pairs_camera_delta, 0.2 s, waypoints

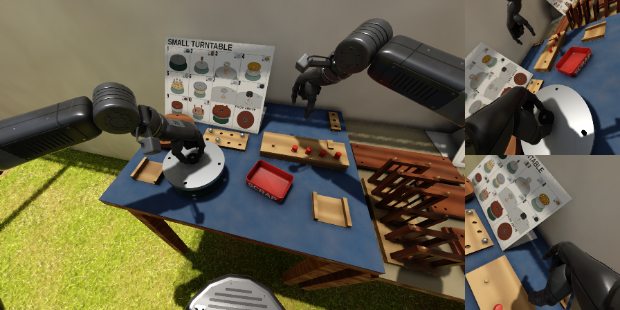R 213 -153 538, 2 65 76, -20 -74 64, 48, tips 15 4 125, 15 89 125, 7 44 74, -10 40 66, -22 39 59. L -115 5 490, 1 65 76, -81 45 -38, 13, tips 15 -27 124, 17 -67 126, 6 -45 64, -10 -41 57, -22 -41 52. Base. Head 6 40. Camera 464, -2 -65 -76

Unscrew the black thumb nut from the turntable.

R: position x=+0 y=+0 z=+0 thumb thumb_x=+0 thumb_y=+1 thumb_z=+0 index index_x=+0 index_y=+0 index_z=+0 middle middle_x=+0 middle_y=+0 middle_z=+0 ring ring_x=+0 ring_y=+0 ring_z=+0 little little_x=+0 little_y=+0 little_z=+0 | L: position x=+0 y=+1 z=-1 rotation rx=+0.0 ry=-17.8 rz=-20.8 grip=-13 thumb thumb_x=+6 thumb_y=-33 thumb_z=-14 index index_x=+4 index_y=+34 index_z=-15 middle middle_x=+0 middle_y=+0 middle_z=-1 ring ring_x=+0 ring_y=+0 ring_z=+0 little little_x=+0 little_y=-1 little_z=-1 | base forward=+0 left=+0 turn_left=+0.0
